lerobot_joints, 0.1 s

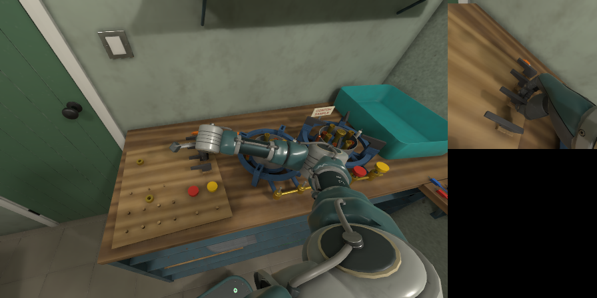R joints 47 49 -58 113 30 -84 68, 548 -174 49, 0 0 -100, 97 -24 0, 3, tips 15 36 124, 24 54 126, 6 55 125, -10 41 58, -21 41 52. Torso joints 723. Base. Head -28 48. Camera 123 -41 582, 59 -31 -75, -47 -88 0
{"j1.pos": 47.2, "j2.pos": 48.7, "j3.pos": -57.9, "j4.pos": 113.0, "j5.pos": 29.8, "j6.pos": -83.8, "j7.pos": 67.8, "grip.pos": 4, "thumb_x.pos": 15.3, "thumb_y.pos": 35.9, "thumb_z.pos": 124.2, "index_x.pos": 24.2, "index_y.pos": 54.1, "index_z.pos": 125.8, "middle_x.pos": 5.7, "middle_y.pos": 54.7, "middle_z.pos": 124.9, "ring_x.pos": -9.6, "ring_y.pos": 40.6, "ring_z.pos": 57.5, "little_x.pos": -21.5, "little_y.pos": 40.9, "little_z.pos": 51.9, "t1.pos": 722.5, "forward.pos": 0.0, "left.pos": 0.0, "turn_left.pos": 0.0, "pan.pos": -28.0, "tilt.pos": 48.0}

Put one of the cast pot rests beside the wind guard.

{"j1.pos": 48.0, "j2.pos": 48.8, "j3.pos": -57.3, "j4.pos": 113.6, "j5.pos": 30.7, "j6.pos": -84.9, "j7.pos": 67.4, "grip.pos": 0, "thumb_x.pos": 16.3, "thumb_y.pos": 48.5, "thumb_z.pos": 120.0, "index_x.pos": 22.0, "index_y.pos": 45.6, "index_z.pos": 122.6, "middle_x.pos": 5.4, "middle_y.pos": 49.4, "middle_z.pos": 122.8, "ring_x.pos": -10.1, "ring_y.pos": 41.1, "ring_z.pos": 56.8, "little_x.pos": -21.3, "little_y.pos": 40.8, "little_z.pos": 51.7, "t1.pos": 722.6, "forward.pos": 0.0, "left.pos": 0.0, "turn_left.pos": 0.0, "pan.pos": -27.9, "tilt.pos": 48.0}
